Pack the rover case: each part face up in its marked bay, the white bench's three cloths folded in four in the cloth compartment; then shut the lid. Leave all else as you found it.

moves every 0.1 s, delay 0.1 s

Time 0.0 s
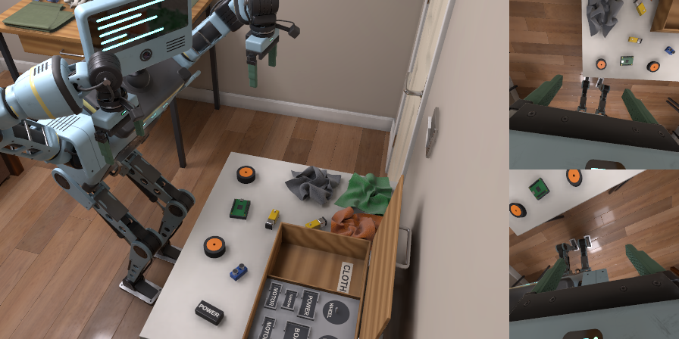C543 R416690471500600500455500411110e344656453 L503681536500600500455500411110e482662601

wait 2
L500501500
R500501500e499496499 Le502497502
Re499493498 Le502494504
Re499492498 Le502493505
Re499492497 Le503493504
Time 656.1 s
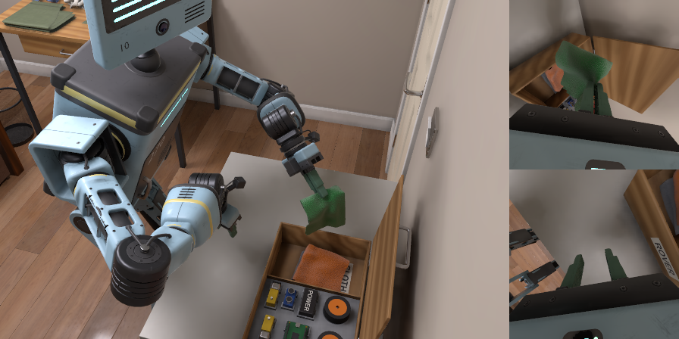C543 R477747451515597520580500440040e447674369 L540719451553563443542422454004e513716553

L508501477501484501500
L508501477501484501490
L508502477500484500500
L508502477500485500500
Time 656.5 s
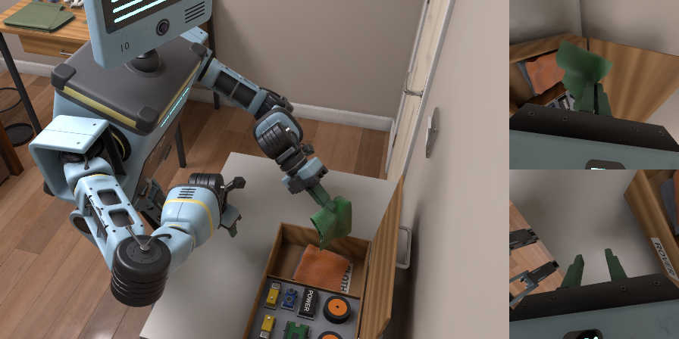C543 R477747451515597520580500440040e447674369 L544720440565564458553423465004e510714535

L507502477500485500500
L507502479500485500500e489485464
L506503482501488501500
L506505486501491501500
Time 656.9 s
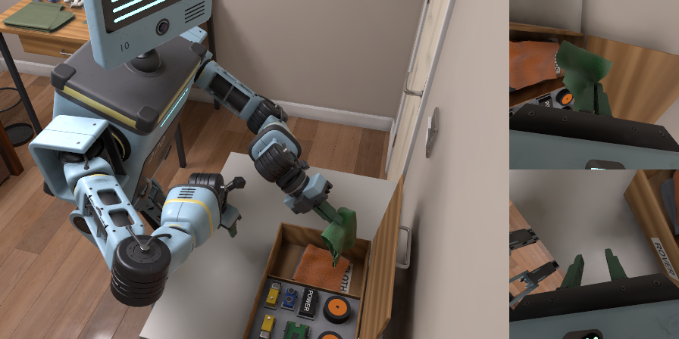C543 R477747451515597520580500440040e447673369 L547721431572564473560424477004e505708519

L506509490500495501500
L506509493500497501500
L505510495500498502500
L504509495500499502500
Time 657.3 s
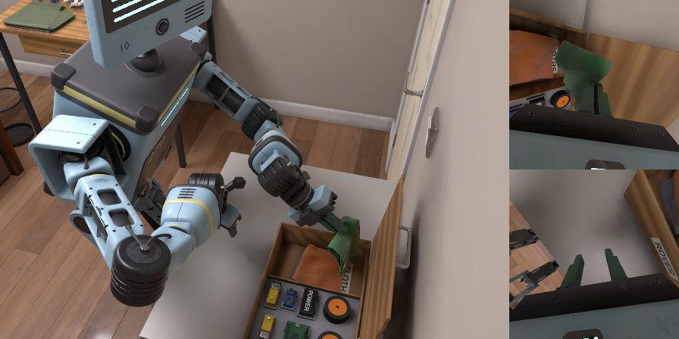C543 R477747451515597520580500440040e447673369 L550725428572566478563425480004e502707514

L503507497
L502504498
L501502499
hold
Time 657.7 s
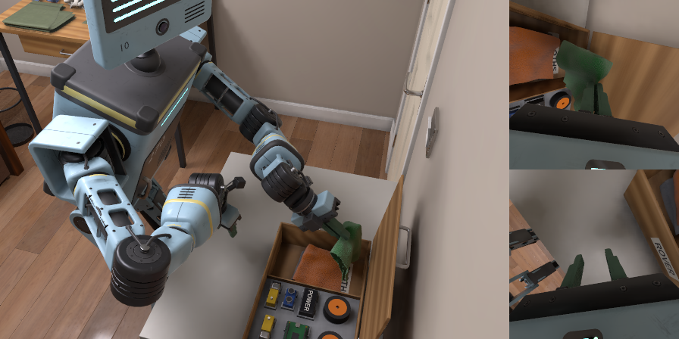C543 R477747451515597520580500440040e447673369 L551727426571567478564426480004e501706513

hold
hold
hold
L501502500500499500500
L501505501
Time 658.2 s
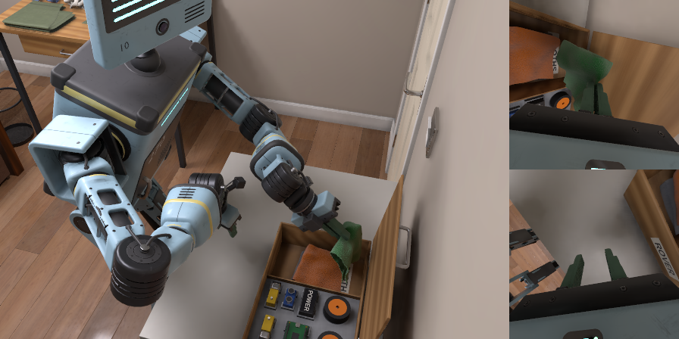C543 R477747451515597520580500440040e446673369 L551727427571567479564426480004e501707513

L501509501
L502512502
L503513503500500501500
L502513503
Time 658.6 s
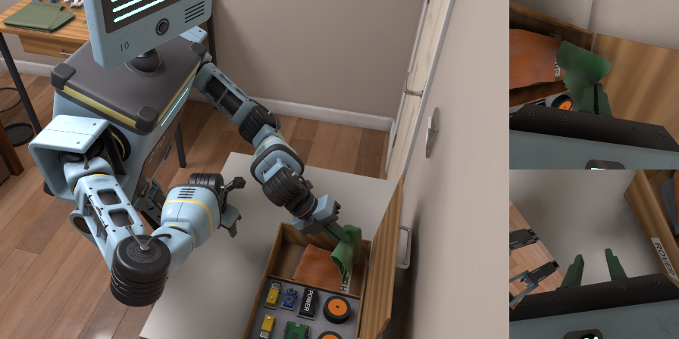C543 R477747451515597520580500440040e446674369 L552732427571567479564426480004e500709514

L500512502
L498511501
L497510501500500501500e501503502
L496509501
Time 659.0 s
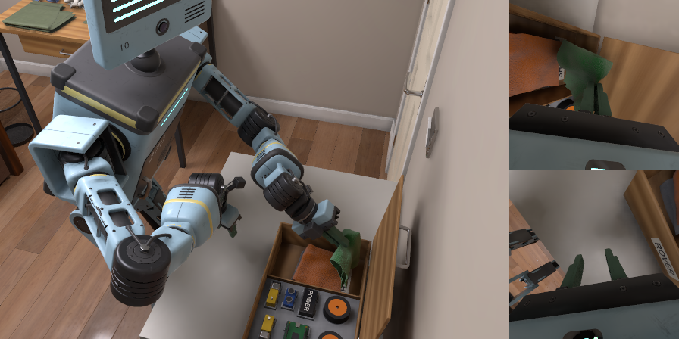C543 R477747451515597520580500440040e447674369 L551737428570568479565427480004e500711515

L496508502500500501500
L495508502500499502500
L494508502
L493507501500500502500
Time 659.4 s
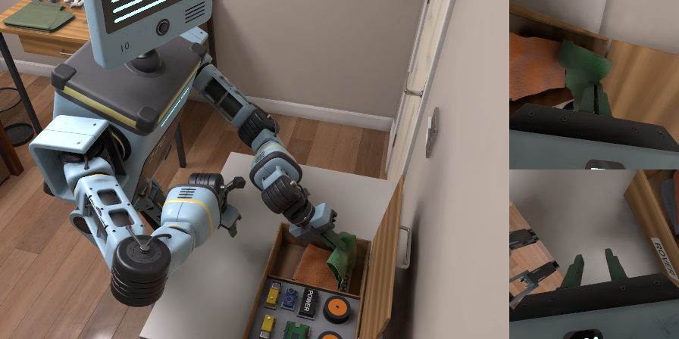C543 R477747451515597520580500440040e447674369 L549741429569569480566428481004e499713515

L493507502501500502500
L493507502501500502500
L493508502501500502500
L493508502501500503500
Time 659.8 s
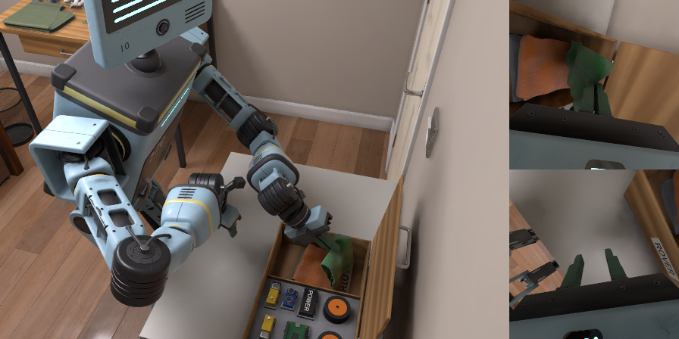C543 R477747451515597520580500440040e447674369 L546744430567572481569430480004e498715516

L493507502501500504500
L492507502501500504500
L492507502501500504500
L492508502501500504500
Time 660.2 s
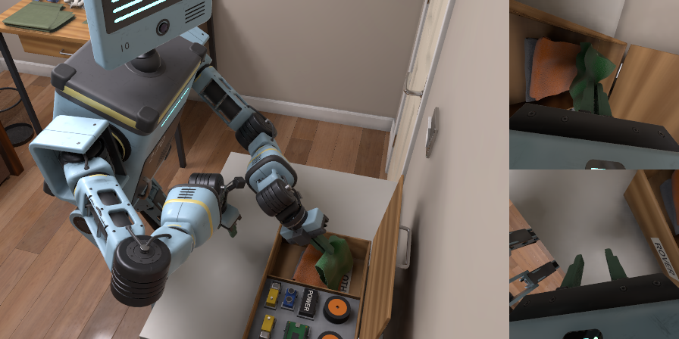C543 R477747451515597520580500440040e447674369 L543747431563576482572434478004e497717516

L493508502501500505500
L493507502501500505500
L492507502501500504500
L492508502501500504500e500500500
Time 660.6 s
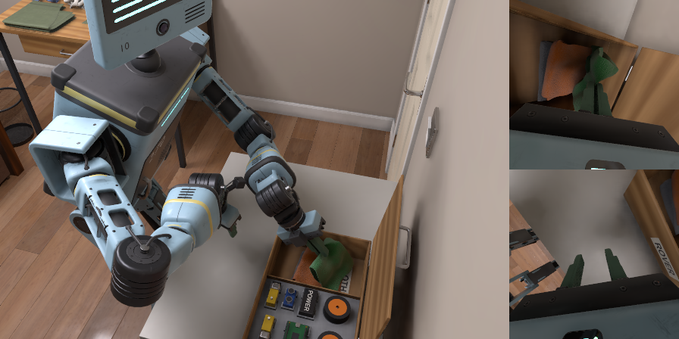C543 R477747451515597520580500440040e447674369 L539751432558580483577440477004e496719516

L493508502502500505500
L494508502502500506500
L493508502502500507500
L493507502502500506500
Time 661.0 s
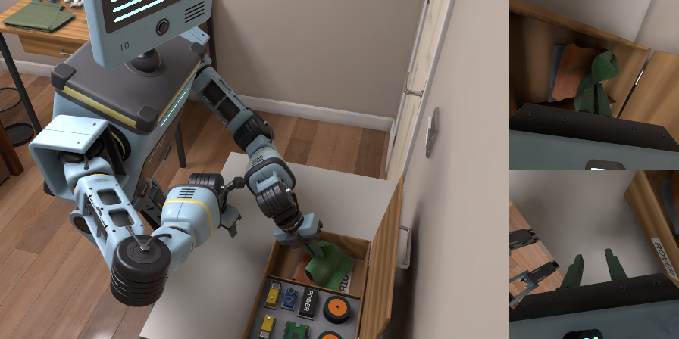C543 R477747451515597520580500440040e447674369 L536754433551585485581447476004e496718516

L494507502501500506500
L495507502501500506500
L496505501501500504500
L497503500501500502500
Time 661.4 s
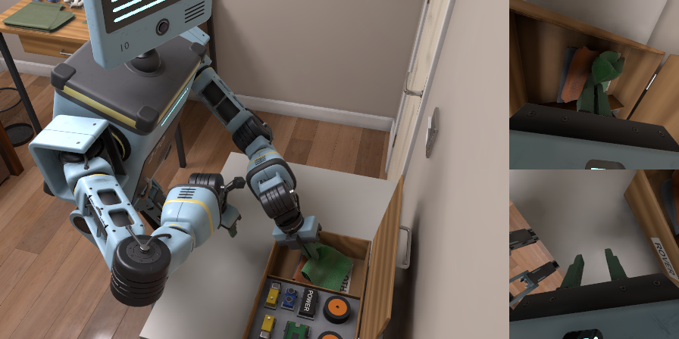C543 R477747451515597520580500440040e447674369 L534757433544589487585454475004e495719515

hold
hold
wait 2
L499501501500500501500
L498503501501500503500
